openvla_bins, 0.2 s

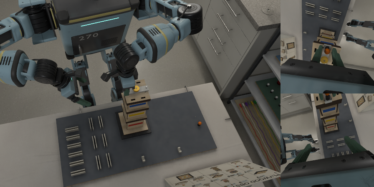R -228 -6 1057, 50 34 80, 26 82 -51, 110. L -62 -18 1059, -7 54 84, -26 -82 51, 33. Base. Camera 1250, 7 -53 -84

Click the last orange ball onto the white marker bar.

128 128 128 128 128 128 254 129 123 120 128 128 128 77 128 128 128
